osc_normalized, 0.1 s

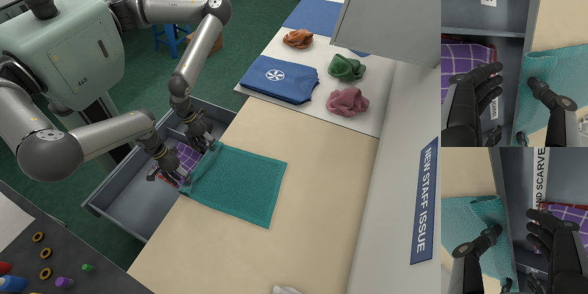R 461 -70 790, 40 3 -92, -92 1 -40, 38, tips 0 -29 145, 23 27 147, 0 27 147, -23 27 147. L 461 104 791, 38 -2 -93, 93 1 38, 39, tips 0 30 145, 23 -27 146, 0 -26 146, -23 -27 147. Base. Camera 832 -357 1592, -32 49 -81, 87 49 -4

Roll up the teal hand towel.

[0.003, 0.001, -0.001, 0.002, -0.009, -0.002, 0.48, 0.000, -0.010, 0.006, 0.000, -0.007, 0.000, 0.000, -0.007, 0.000, 0.000, -0.007, 0.000, 0.000, 0.000, 0.000, 0.000, 0.000, 0.000, 0.64, 0.000, 0.015, 0.000, 0.000, 0.000, 0.000, 0.000, 0.000, 0.000, 0.000, 0.000, 0.000, 0.000, 0.000, 0.000]
